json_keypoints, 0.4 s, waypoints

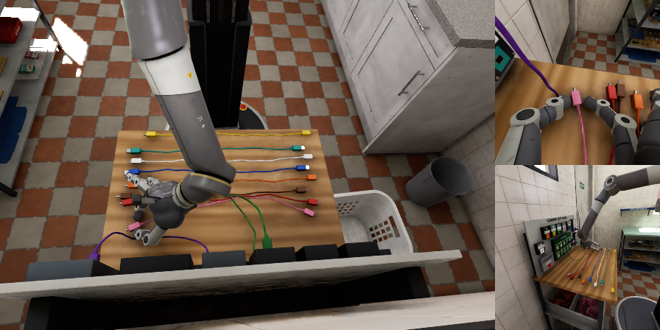R 623 -282 822, 5 -69 -73, -100 -6 -1, 23, tips 0 -25 176, 30 125 157, 0 22 178, -30 126 155. Camera 863 -119 1565, -45 17 -88, 16 98 11
{"arm": {"points": [616.9, -200.1, 909.3, 644.5, -281.0, 822.3, 601.1, -283.7, 821.9], "thumb": [0.0, -24.5, 175.7], "index": [30.3, 124.6, 156.8], "middle": [0.0, 22.2, 178.3], "ring": [-30.3, 126.4, 155.3]}}

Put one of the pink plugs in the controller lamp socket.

{"arm": {"points": [613.4, -202.1, 904.2, 630.5, -283.5, 816.9, 608.7, -284.8, 816.7], "thumb": [0.0, -19.5, 175.7], "index": [30.3, 124.9, 156.5], "middle": [0.0, 14.7, 178.4], "ring": [-30.3, 124.8, 156.5]}}
